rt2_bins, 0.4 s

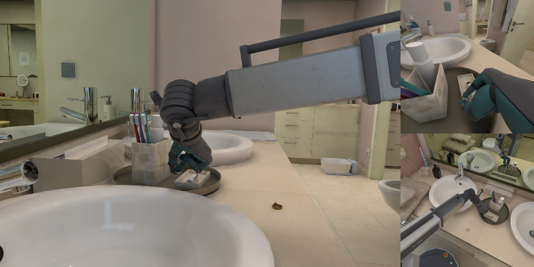R 371 -653 54, 17 -57 -80, -98 -19 -7, 0, tips 15 39 120, 17 57 121, 7 33 70, -8 29 64, -17 31 57. Camera 737 33 254, -52 -84 -15, -85 52 2

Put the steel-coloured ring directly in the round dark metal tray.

0 161 129 110 128 129 129 254 128 128 128 128 128 128 128 128 128 128 128 128 128 128 128
